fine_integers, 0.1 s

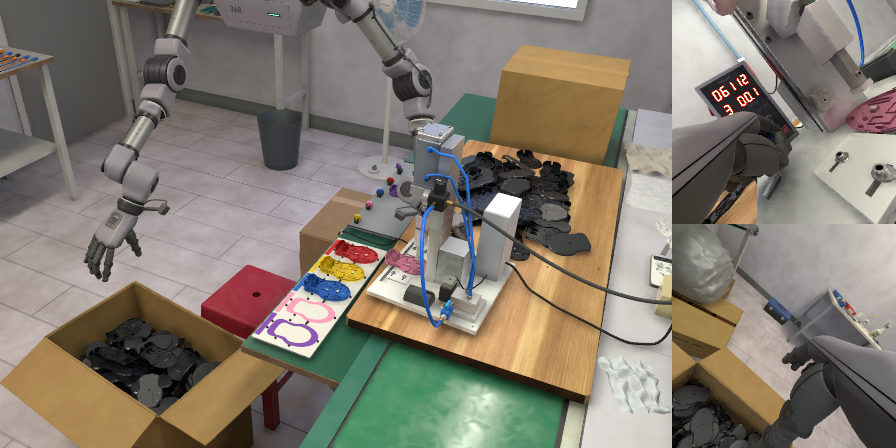R 641 -76 51, -1 -11 -99, 100 -9 0, 96, tips 15 -12 123, 26 105 124, 5 106 125, -16 106 122, -40 102 103. L 215 673 54, 24 50 -83, -35 -75 -55, 0, tips 33 -78 95, 26 -109 122, 5 -40 64, -11 -38 59, -27 -36 55. Base. Camera 1524 935 963, -76 -36 -53, -44 90 2
64113,-7621,5089,22640,20671,-1165,9600,1502,-1205,12306,2592,10543,12443,500,10634,12532,-1610,10619,12174,-3972,10202,10318,21508,67348,5391,-25025,5591,-1708,0,3300,-7821,9471,2635,-10914,12167,500,-3980,6380,-1124,-3760,5861,-2686,-3628,5458,0,0,0

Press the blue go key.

64090,-7654,5092,22640,20669,-1171,9600,1499,-1201,12307,2591,10539,12445,500,10631,12533,-1610,10615,12175,-3972,10200,10320,20967,63819,6145,-25435,6170,-1641,0,3312,-7764,9458,2676,-11116,12057,500,-3982,6371,-1109,-3764,5852,-2648,-3595,5485,-17,4,1
